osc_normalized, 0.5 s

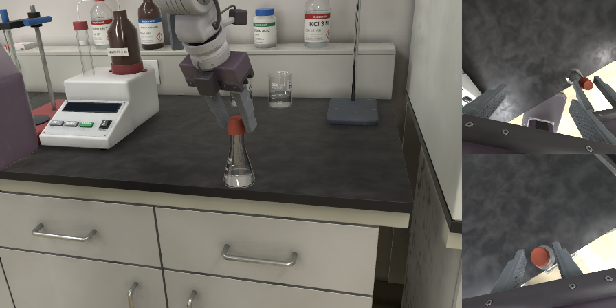R 508 35 123, 40 20 -90, 45 -90 0, 48. L 484 165 247, 0 0 -100, 0 -100 0, 110. Camera 126 -638 384, 44 81 -39, 87 -50 -5

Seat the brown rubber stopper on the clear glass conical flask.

[-0.001, -0.005, 0.027, 0.000, 0.000, 0.000, -0.45, 0.000, 0.000, 0.000, 0.000, 0.000, 0.000, -1.00]
